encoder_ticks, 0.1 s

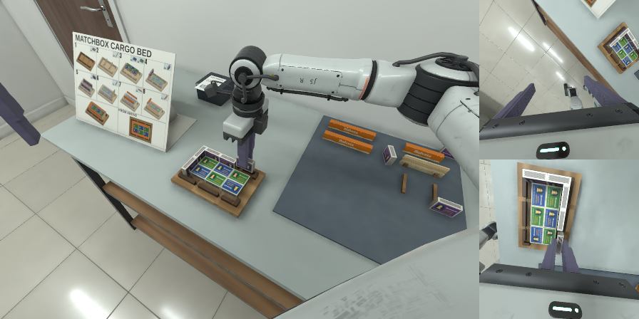R joints 82 38 -87 89 -97 88 14, 509 -195 79, 0 0 -100, 61 -79 0, 14. L joints 123 40 -107 85 -66 98 -137, 492 239 307, 0 0 -100, 0 -100 0, 128. Torso joints 381. Base. Head -22 48. Camera 143 -30 528, 62 -25 -74, -37 -93 0
2977,2480,1064,3062,948,3051,2204,14,3449,2505,834,3014,1301,3159,487,128,381,0,0,2048,1798,2595

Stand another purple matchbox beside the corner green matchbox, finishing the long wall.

2967,2477,1060,3058,940,3040,2203,12,3449,2505,834,3014,1301,3159,487,128,381,0,0,2048,1796,2595
